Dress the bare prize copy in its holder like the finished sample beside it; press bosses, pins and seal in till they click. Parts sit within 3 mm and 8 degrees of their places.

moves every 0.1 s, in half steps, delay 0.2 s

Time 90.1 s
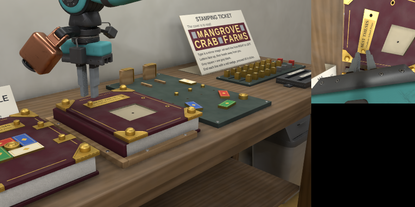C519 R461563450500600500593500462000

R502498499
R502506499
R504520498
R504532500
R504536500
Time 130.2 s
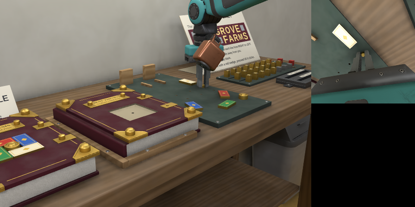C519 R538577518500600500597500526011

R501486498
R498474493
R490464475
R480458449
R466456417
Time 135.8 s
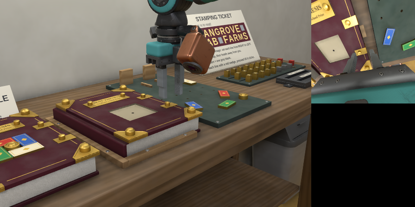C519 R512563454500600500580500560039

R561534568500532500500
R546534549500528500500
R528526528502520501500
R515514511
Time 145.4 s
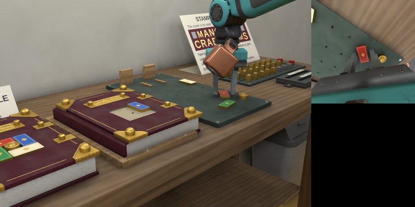C519 R551577496500600500600500497039

hold
hold
R500498498
R498498496
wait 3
R502498498500500500484
hold
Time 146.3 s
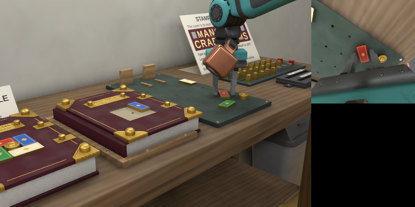C519 R550577496500600500600500497039

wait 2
R500496498
R500486498500500500495
R498474496
R482464485500506500500
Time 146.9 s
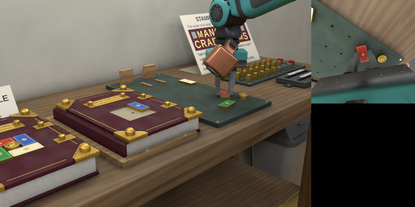C519 R551577496500600500600500497027

R459462467500514500500
R428464443500522500500
R407466426500528502500
R389470415500534502500
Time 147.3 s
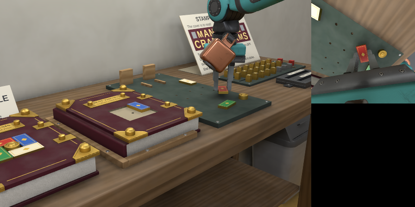C519 R546571492501600500600499492027

R382474408500536502500
R377478404500538500500
R376480401500538502500
R375482403499538503500
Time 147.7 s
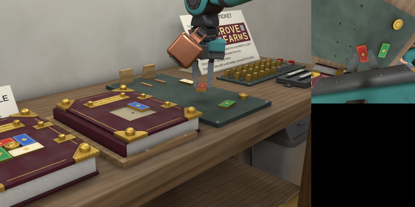C519 R527567478501600500596500472027

R376484403499538503500
R375488405498538501500
R376490404498538501500
R384492410499536503500
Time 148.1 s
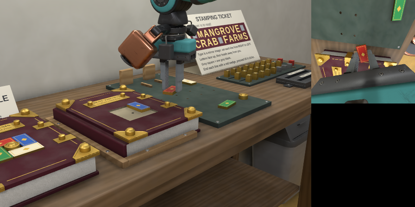C519 R506564462501600500587500451027

R399496421499534503500
R423500438500530503500
R444504455498524501500
R468504475
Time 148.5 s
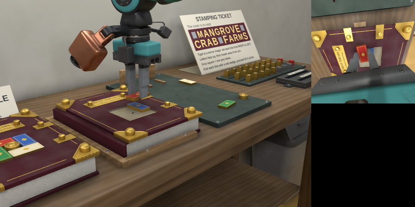C519 R486563447500600500575500434027

R486502489500506500500
hold
hold
hold
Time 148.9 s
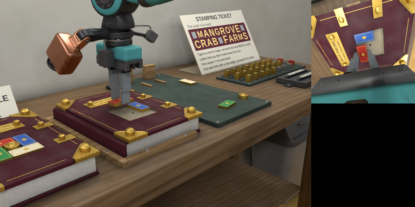C519 R480564442500600500569500428027

hold
hold
R504496501
R506496503
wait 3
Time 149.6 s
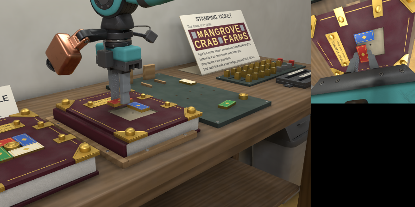C519 R481564443500600500569500428027

R503508500
R503520500
R503528500
R501524501
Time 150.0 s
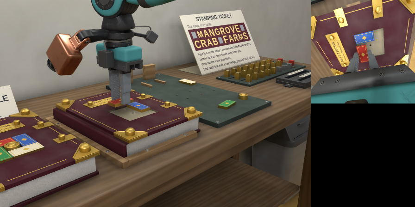C519 R481565443500600500569500428027

R500514500
R500506500
R500500500
R500498500
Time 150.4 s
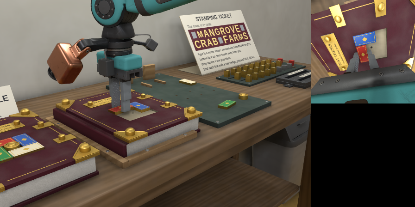C519 R481569443500600500569500427027

hold
R501498499500502500500
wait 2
R503498500500500500512
hold
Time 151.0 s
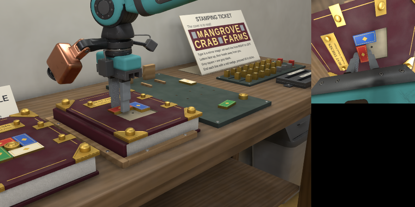C519 R480569443500600500568500427027

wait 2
R501496501
R503486500
R506474503
R527466509500498500500
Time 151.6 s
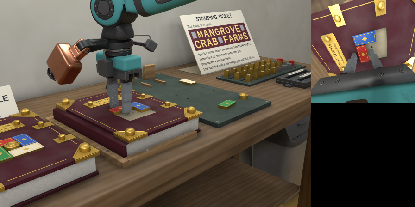C519 R480569443500600500568500427039

R553468522500496500500
R589476537500494500500
R616484550500492500500
R635490557500490500500
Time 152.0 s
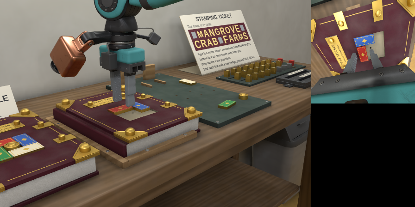C519 R485564445500600500569500428039

R644496562500490500500
R648502563500490500500
R649506565500490500500
R649512564500488500500
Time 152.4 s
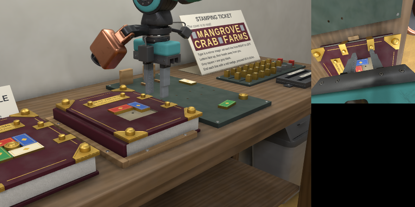C519 R508563455500600500573500432039

R648516564501488499500
R636520556502490499500
R620522551502490499500
R590526538502492499500
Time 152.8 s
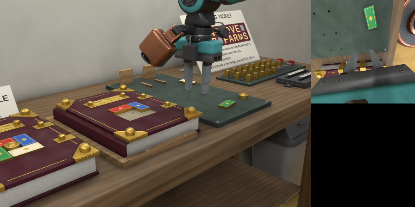C519 R533565466499600500578500437039

R562528527500494497500
R534520515
hold
hold
